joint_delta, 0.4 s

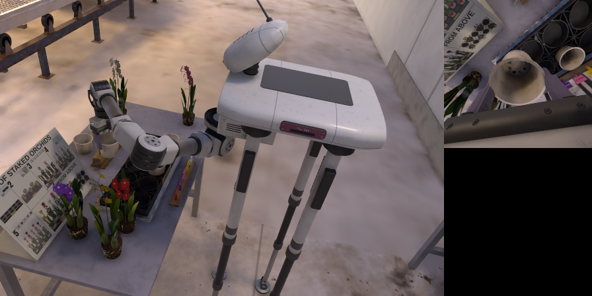R joints -65 107 80 110 69 98 -22, 666 65 255, -8 4 -100, -43 -90 -1, 79. Torso joints 680. Base. Camera 122 1057 1107, 7 -79 -61, -97 -19 13

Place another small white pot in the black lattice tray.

R370458533657543445428498 B500500500
